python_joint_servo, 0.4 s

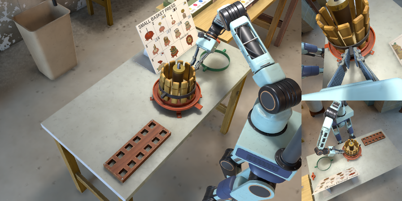R joints 35 66 -26 73 56 92 -157, 458 -260 123, 15 73 -66, 98 -20 1, 14. Torso joints 409. Base. Camera 77 817 1176, 33 -56 -76, -87 -50 -1
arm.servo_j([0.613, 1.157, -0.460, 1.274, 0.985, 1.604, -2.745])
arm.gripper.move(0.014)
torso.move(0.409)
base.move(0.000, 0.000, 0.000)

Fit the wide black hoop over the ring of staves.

arm.servo_j([0.619, 1.161, -0.450, 1.268, 0.981, 1.601, -2.744])
arm.gripper.move(0.000)
